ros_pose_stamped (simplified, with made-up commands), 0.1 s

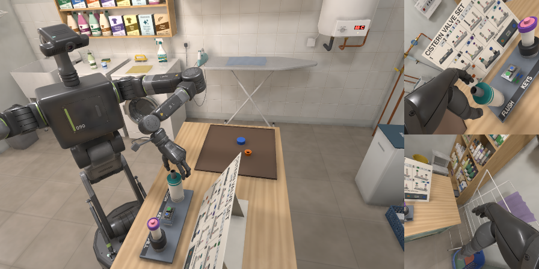R 544 -271 1319, 0 0 -100, 100 0 0, 96, tips 15 -12 123, 21 106 124, 4 106 125, -13 107 122, -28 104 102. L 446 198 1006, -3 5 -100, -94 -35 1, 71, tips 15 -4 124, 24 -88 126, 7 -92 125, -10 -41 60, -22 -40 54. Base. Camera 1071 -82 1654, -68 46 -57, 59 80 -6
right_pose: {position: {x: 0.5437, y: -0.2711, z: 1.3190}, orientation: {x: -0.707, y: -0.707, z: 0.000, w: 0.000}}
right_gripper: {position: 0.0960}
right_thumb: {thumb_x: 0.0149, thumb_y: -0.0120, thumb_z: 0.1231}
right_index: {index_x: 0.0211, index_y: 0.1056, index_z: 0.1242}
right_middle: {middle_x: 0.0039, middle_y: 0.1063, middle_z: 0.1253}
right_ring: {ring_x: -0.0125, ring_y: 0.1067, ring_z: 0.1216}
right_little: {little_x: -0.0282, little_y: 0.1044, little_z: 0.1022}
left_pose: {position: {x: 0.4462, y: 0.1977, z: 1.0059}, orientation: {x: -0.822, y: 0.568, z: 0.025, w: 0.014}}
left_gripper: {position: 0.0708}
left_thumb: {thumb_x: 0.0147, thumb_y: -0.0038, thumb_z: 0.1242}
left_index: {index_x: 0.0236, index_y: -0.0878, index_z: 0.1256}
left_middle: {middle_x: 0.0065, middle_y: -0.0915, middle_z: 0.1255}
left_ring: {ring_x: -0.0097, ring_y: -0.0407, ring_z: 0.0601}
left_little: {little_x: -0.0219, little_y: -0.0404, little_z: 0.0542}
base: {forward: 0.0000, left: 0.0000, turn_left: 0.000}

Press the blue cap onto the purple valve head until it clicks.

right_pose: {position: {x: 0.5439, y: -0.2707, z: 1.3186}, orientation: {x: -0.707, y: -0.707, z: 0.000, w: 0.000}}
left_pose: {position: {x: 0.4351, y: 0.2514, z: 1.0079}, orientation: {x: -0.827, y: 0.561, z: 0.022, w: 0.016}}
left_gripper: {position: 0.0676}
left_thumb: {thumb_x: 0.0147, thumb_y: -0.0058, thumb_z: 0.1242}
left_index: {index_x: 0.0236, index_y: -0.0877, index_z: 0.1255}
left_middle: {middle_x: 0.0065, middle_y: -0.0875, middle_z: 0.1255}
left_ring: {ring_x: -0.0097, ring_y: -0.0407, ring_z: 0.0636}
left_little: {little_x: -0.0219, little_y: -0.0404, little_z: 0.0572}
